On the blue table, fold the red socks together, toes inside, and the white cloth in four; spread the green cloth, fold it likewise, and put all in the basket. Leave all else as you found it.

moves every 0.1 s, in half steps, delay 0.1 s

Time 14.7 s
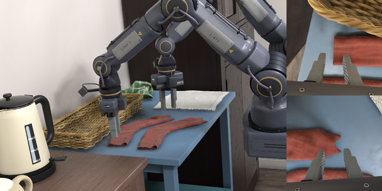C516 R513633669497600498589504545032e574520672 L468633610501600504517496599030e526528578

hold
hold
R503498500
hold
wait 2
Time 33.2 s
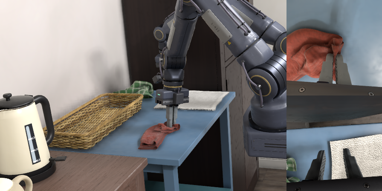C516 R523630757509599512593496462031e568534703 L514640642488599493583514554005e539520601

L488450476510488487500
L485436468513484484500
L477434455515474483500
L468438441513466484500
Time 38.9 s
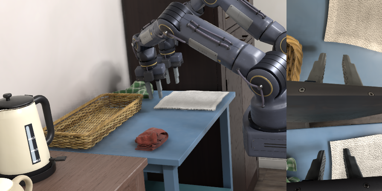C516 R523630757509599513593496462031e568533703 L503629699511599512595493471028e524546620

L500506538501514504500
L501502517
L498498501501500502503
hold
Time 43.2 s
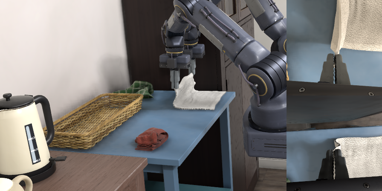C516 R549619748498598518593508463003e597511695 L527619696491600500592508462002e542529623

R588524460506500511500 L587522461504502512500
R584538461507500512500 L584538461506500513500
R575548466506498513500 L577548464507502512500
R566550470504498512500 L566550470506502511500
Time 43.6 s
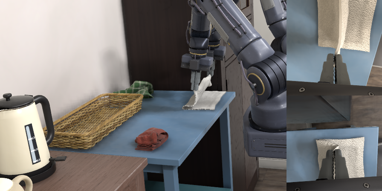C516 R564623741491597521592516464003e608507694 L543623690483599503591517462002e549523621

R549548479503500508500 L547548478503500508500
R538548483504500505500 L535548483502500506500
R524542488504500505500 L523542487502500506500
R517534489 L518536491
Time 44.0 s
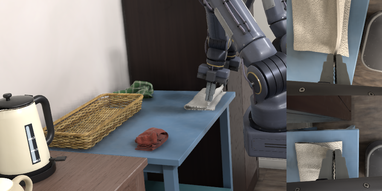C516 R575633737484596523591523465003e609508696 L553634685477597507589524462002e557522626

R512520493500500503500 L511522494
R505506496
L500498497501502502500
hold
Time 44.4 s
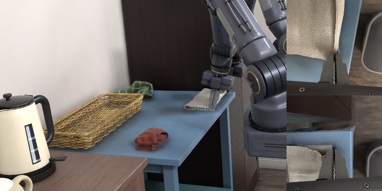C516 R578638736482596524590525466003e606509700 L556639684476597507589525462002e559523629

hold
R500498500501500502519 L502498499500500500520
hold
hold
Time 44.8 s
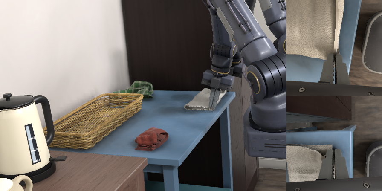C516 R578638736482596524590525466003e606509700 L556639684475597507589525461002e559523629

L500500497
hold
hold
R502496496 L502496499
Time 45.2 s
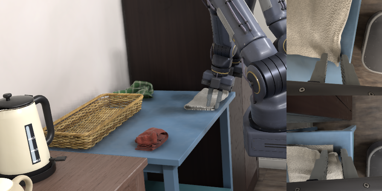C516 R578638736482595524590526466022e606509700 L556639684475597507589525461022e559523629

R508480494 L508480497
R511464488502496499500 L511462491500498500500
R497452474501482494500 L495448481500490497500
R476454457500466490504 L468446472501482494503
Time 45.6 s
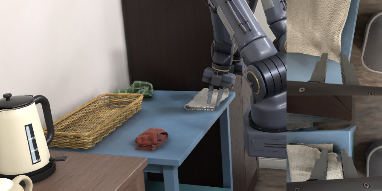C516 R579635735482595524591526467022e611507697 L557635683475597507589525461022e560521626

R457470442500448484500 L440458461501472492500
R447488430501434482506 L429474452501466489504
R440500422499428480500 L422484447503462488500
R442502421499428480500 L422486447501464489500
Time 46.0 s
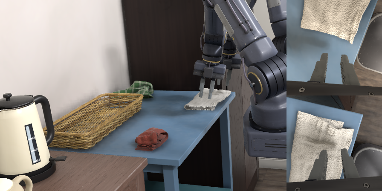C516 R571629724484597518599516499028e615505691 L547627676480598504595520478027e554517615

R441502419499428480500 L422486447500464487500
R442500421498428481504 L423486449500464487504
R441502419497428480500 L422486447503462488500
R443502422498430481500 L424486450501462489500
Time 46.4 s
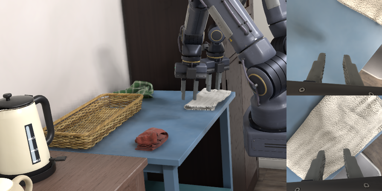C516 R559629708491599512587502549032e606506689 L531624666489599501599511504030e546517605

R442502421499428480500 L426486449501462489500
R445502428499434483500 L430486454501466489500
R458502444499450486500 L447490463501474492500
R473500463498464491503 L463492473501482494503
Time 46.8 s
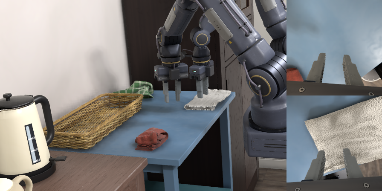C516 R546630691501600509549492587032e593510685 L514621655498600500595502532030e540518595

R488498479499482496500 L482494487500490497500
hold
R502500499
R501500502
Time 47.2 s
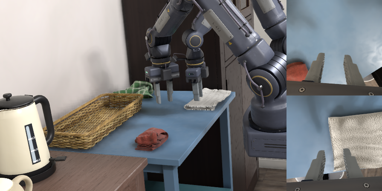C516 R543630688504600509539491592032e591511685 L510620652500600500593500538033e539518594

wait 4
L503500500
R503500500
hold
hold
hold
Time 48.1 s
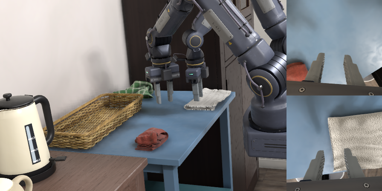C516 R544630688503600509539491592035e591511685 L511621652500600500593500538033e539518594

R500512503
R498528507
R498540507498502501500
R499544506
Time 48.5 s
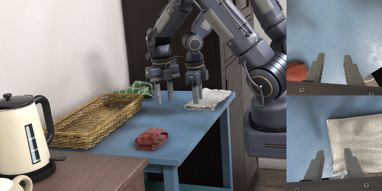C516 R543635689503600508540491591035e587513685 L510621652500600500593500538033e539518594

R501538502
R503528500500500500500
R502516499
R503506500500500500488
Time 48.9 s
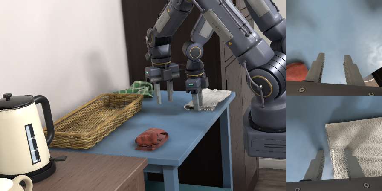C516 R543641689503600508540491591035e583516685 L511621652500600500593500538033e539518594

R504506505 L501500502
R506506511500500500477
R508504514
R507506509497500500491 L502498499
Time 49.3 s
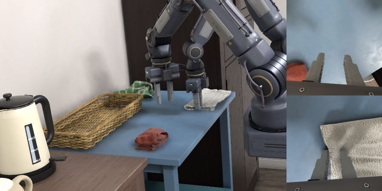C516 R543641691503600509540491591013e582516685 L511621653500600500593500538033e539518594

R507508509497500500494
R507506509500500500495
R507508505500500500500
hold
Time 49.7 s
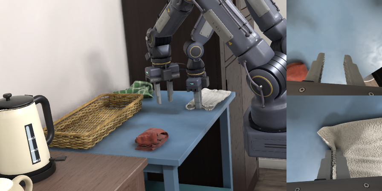C516 R544641692503600508540491591006e583515687 L510621652500600500593500538033e539518594

hold
R506508501499500498490
R507506502
R507502502
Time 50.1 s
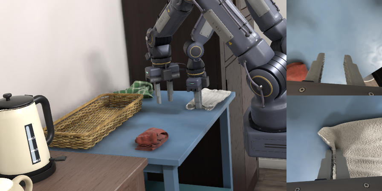C516 R544641692503600508540492591005e583515687 L511621652500600500593500538033e539518594

R508490507497500500500
R510472513496500501500
R513452523492500503500
R515438529491500505500
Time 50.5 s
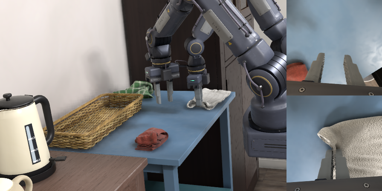C516 R545637694503600505540494591004e586514689 L510621653500600500593500538033e539518594

R522434544491502505500
R526436558
R531444575
R535456582
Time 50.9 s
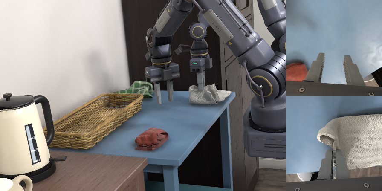C516 R549624704500600500541500591004e602509696 L511620653500600500593500538033e539518594

R537476585500502500500
R540496588
R537518585
R535534582500502500500
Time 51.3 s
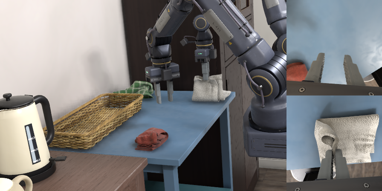C516 R558621725500600500542500591004e611509703 L511621653500600500593500538033e539518594

R529542569
R526546561
R519546543
R515544529
